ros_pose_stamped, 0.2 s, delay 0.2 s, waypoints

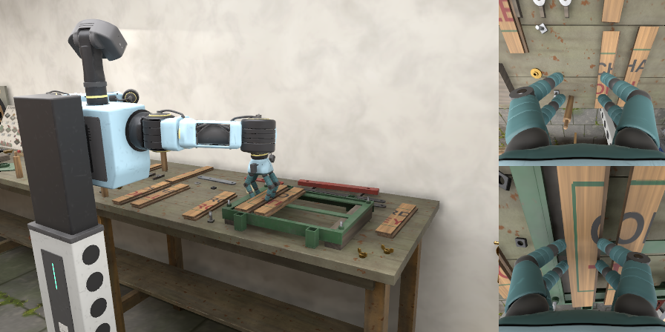R 425 -339 890, 1 -5 -100, 1 -100 5, 40, tips 18 -28 130, 19 29 131, -19 28 131, -19 -28 131. L 432 295 994, 0 0 -100, 0 -100 0, 51, tips 19 33 131, 19 -34 131, -19 -34 131, -19 34 131. Base. Camera -733 -1077 1357, 80 54 -25, 55 -83 -4
right_pose: {position: {x: 0.4250, y: -0.3391, z: 0.8903}, orientation: {x: 1.000, y: 0.005, z: 0.006, w: 0.023}}
right_gripper: {position: 0.0401}
right_thumb: {thumb_x: 0.0185, thumb_y: -0.0278, thumb_z: 0.1299}
right_index: {index_x: 0.0186, index_y: 0.0285, index_z: 0.1309}
right_middle: {middle_x: -0.0186, middle_y: 0.0285, middle_z: 0.1308}
right_ring: {ring_x: -0.0186, ring_y: -0.0277, ring_z: 0.1309}
left_pose: {position: {x: 0.4316, y: 0.2949, z: 0.9936}, orientation: {x: 1.000, y: 0.000, z: -0.001, w: 0.000}}
left_gripper: {position: 0.0510}
left_thumb: {thumb_x: 0.0186, thumb_y: 0.0335, thumb_z: 0.1310}
left_index: {index_x: 0.0186, index_y: -0.0337, index_z: 0.1308}
left_middle: {middle_x: -0.0186, middle_y: -0.0337, middle_z: 0.1308}
left_ring: {ring_x: -0.0186, ring_y: 0.0338, ring_z: 0.1308}
base: {forward: 0.0000, left: 0.0000, turn_left: 0.000}

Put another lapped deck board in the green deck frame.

right_pose: {position: {x: 0.4250, y: -0.3383, z: 0.8888}, orientation: {x: 1.000, y: 0.006, z: 0.003, w: 0.023}}
right_gripper: {position: 0.0475}
right_thumb: {thumb_x: 0.0184, thumb_y: -0.0313, thumb_z: 0.1303}
right_index: {index_x: 0.0186, index_y: 0.0316, index_z: 0.1309}
right_middle: {middle_x: -0.0186, middle_y: 0.0316, middle_z: 0.1308}
right_ring: {ring_x: -0.0186, ring_y: -0.0312, ring_z: 0.1311}
left_pose: {position: {x: 0.4319, y: 0.2948, z: 0.9932}, orientation: {x: 1.000, y: 0.000, z: 0.000, w: 0.000}}
left_gripper: {position: 0.0514}
left_thumb: {thumb_x: 0.0186, thumb_y: 0.0337, thumb_z: 0.1310}
left_index: {index_x: 0.0186, index_y: -0.0340, index_z: 0.1308}
left_middle: {middle_x: -0.0186, middle_y: -0.0340, middle_z: 0.1308}
left_ring: {ring_x: -0.0186, ring_y: 0.0340, ring_z: 0.1308}
base: {forward: 0.0000, left: 0.0002, turn_left: 0.001}
